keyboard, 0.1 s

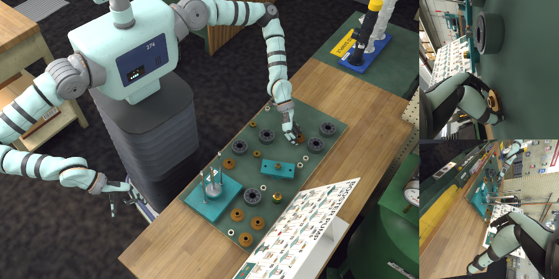R -296 980 472, 24 82 -52, 91 0 42, 60, tips 13 -11 103, 13 88 104, 5 37 62. L 278 1122 823, 63 75 -22, 33 0 94, 33, tips 12 -8 105, 12 -70 105, 5 -37 62. Base. Camera 1144, -4 80 59, 100 5 0

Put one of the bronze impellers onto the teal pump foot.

L> x19 thumb 0 -1 0
